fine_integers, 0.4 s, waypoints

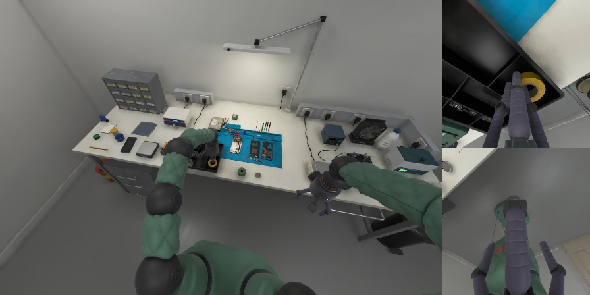R 378 -290 296, 0 0 -100, 0 -100 0, 102. L 676 202 32, 0 0 -100, -31 -95 0, 17. Camera 51 15 956, 62 13 -77, 20 -98 0
37828,-29013,29551,-31407,2,33,10194,67570,20239,3162,-31017,4894,60,1678

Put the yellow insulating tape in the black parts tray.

37803,-29003,29563,-31410,2,19,10197,67587,20196,2193,-31014,4905,83,3177
